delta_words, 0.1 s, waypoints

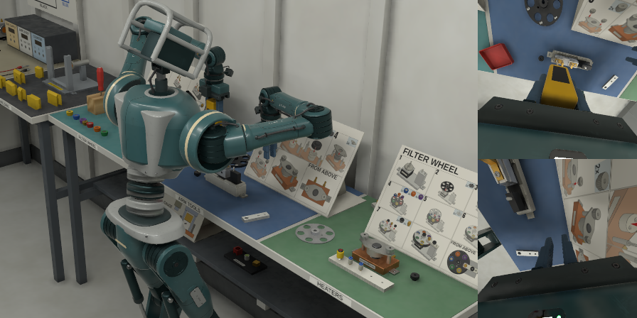R 116 1042 2312, 1 100 0, 77 -1 64, 18. L -74 941 2414, 0 100 0, 64 0 -76, 42. Base. Camera 1193, 0 42 91, 100 -1 0

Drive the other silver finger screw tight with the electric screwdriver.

R right 0 L down 4 tipaway 0 close 10 B500500500
